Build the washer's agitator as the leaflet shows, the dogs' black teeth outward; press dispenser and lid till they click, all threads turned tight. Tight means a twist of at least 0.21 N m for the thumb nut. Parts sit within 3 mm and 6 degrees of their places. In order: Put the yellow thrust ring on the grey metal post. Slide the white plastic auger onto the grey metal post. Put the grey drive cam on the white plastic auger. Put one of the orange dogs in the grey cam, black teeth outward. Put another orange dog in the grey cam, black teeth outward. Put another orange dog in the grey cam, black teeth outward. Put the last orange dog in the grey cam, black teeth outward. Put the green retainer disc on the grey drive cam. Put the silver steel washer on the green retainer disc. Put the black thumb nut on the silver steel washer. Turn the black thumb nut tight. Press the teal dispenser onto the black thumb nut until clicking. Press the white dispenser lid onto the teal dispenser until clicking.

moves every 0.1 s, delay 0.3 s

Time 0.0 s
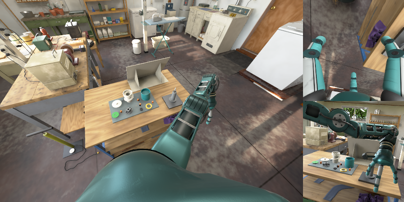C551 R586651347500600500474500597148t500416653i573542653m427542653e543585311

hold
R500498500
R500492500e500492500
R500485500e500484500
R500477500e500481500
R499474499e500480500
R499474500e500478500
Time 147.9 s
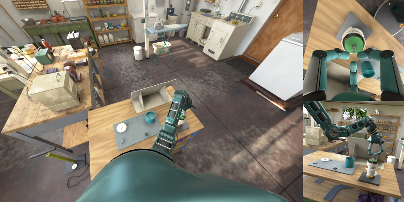C551 R556668357500600500412500453021t500481636i516509636m484509637e516631292

R499509500500499500500t500501500i499499500m502499499
R499517500500498500500t500503499i496498498m505497497
R499521499500498500500t500501500i499499500m502499499
R499518500t500503499i497498498m503498498
R499513500t500500501i501501501m498501501
R500507500
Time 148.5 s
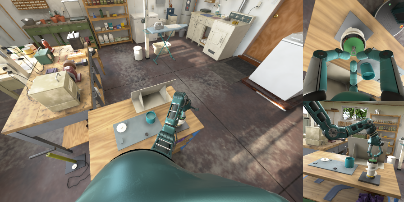C551 R556672357500600500412500452016t500483636i514508635m486508635e515631291

hold
hold
hold
Rt500505500i496498500m504498500
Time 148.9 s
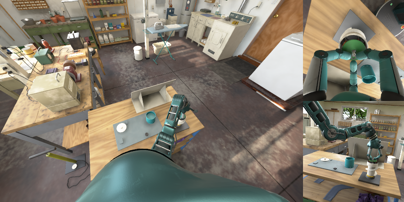C551 R556677358500600500413500451016t500484636i514508636m486508636e515632290

R500501500
hold
R499502500t500504500i496498500m504498500
Rt500501499i498499499m502499499
Rt500502498i496498497m504497497
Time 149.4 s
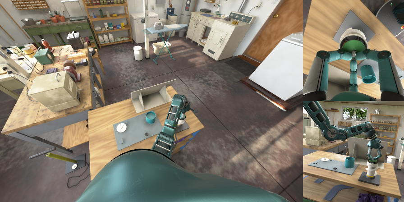C551 R556677358500600500413500451010t500488636i512507636m488507636e515632290

hold
R500502500
hold
hold
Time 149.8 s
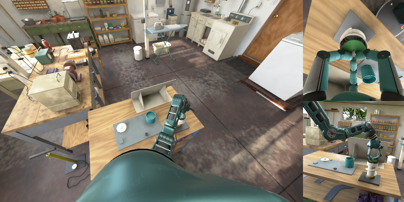C551 R556677358500600500413500452010t500488636i512507636m488507637e515632290

R500498500
R500494500
R500489500
R500486500
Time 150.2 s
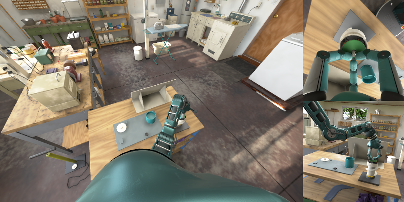C551 R556677358500600500413500452010t500488636i512507636m488507636e515632290

R503488498
R507491496
R509496495
R509499496
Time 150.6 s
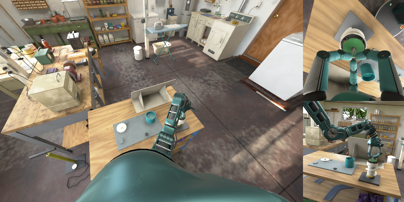C551 R556672357500600500413500452010t500488636i512507636m488507636e515632290

hold
hold
hold
hold
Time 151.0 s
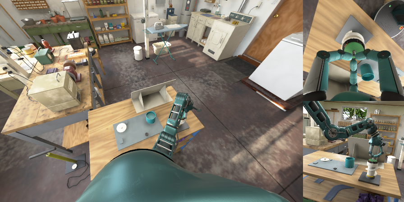C551 R559671356500600500413500452010t500488636i512507636m488507636e517632290

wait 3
R501502499
R501505499
hold
hold
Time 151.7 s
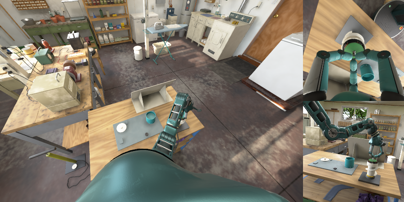C551 R560671356500600500413500452010t500488636i512507636m488507636e517632290

hold
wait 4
R499502499
R499505499
R500506500
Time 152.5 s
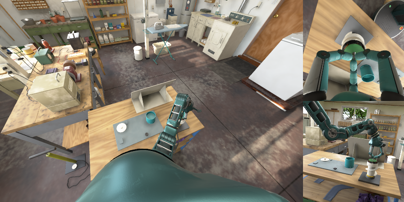C551 R560672355500600500413500452010t500488636i512507636m488507636e517632289

R500507500
R500507500
R500508500
R500505500
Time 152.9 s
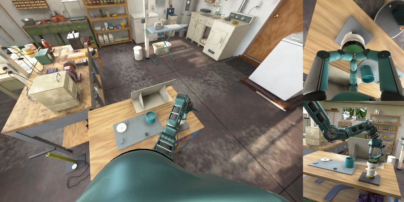C551 R560674355500600500413500451010t500488636i512507636m488507636e516632289

hold
hold
Rt500501499i498499499m502499498
Rt500501500i499500500m501500500
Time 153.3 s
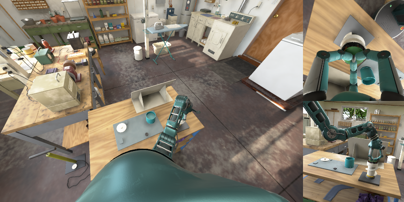C551 R560677355500600500413500452010t500488636i512507636m488507636e516633289

Rt500499500i501501500m499501500
Rt500498500i502501500m498501500
Rt500497500i503502500m497502500
Rt500496500i503502500m497502500
Rt500496500i503502500m496502500
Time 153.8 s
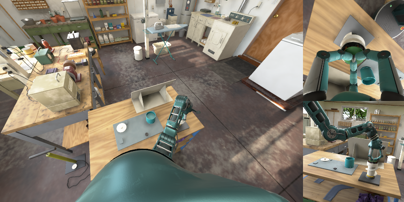C551 R560676355500600500413500452011t500487636i512507636m488507636e516633288

hold
hold
hold
hold
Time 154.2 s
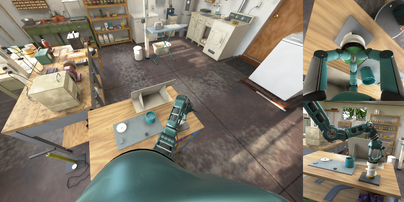C551 R560677355500600500413500452019t500483636i516509636m484509636e516633288

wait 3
R500494500
R500487500
R500482500t500499500m501500500
R500481500
R499485500
R499491500
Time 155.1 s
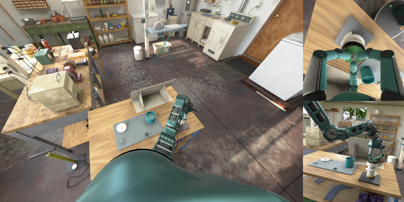C551 R560674355500600500413500452022t500482636i517510636m483510636e516632289

R500496500
hold
hold
hold
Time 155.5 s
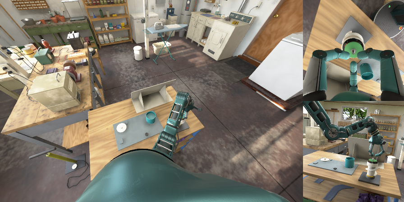C551 R560668355500600500413500451022t500481636i517510636m483510636e517631290

hold
Rt500497503i502501503m498501503
Rt500484512i514508512m486508512
Rt500462518i534520518m466520518
Rt500447513i548528513m452528513
Rt500453504i543525504m457525504
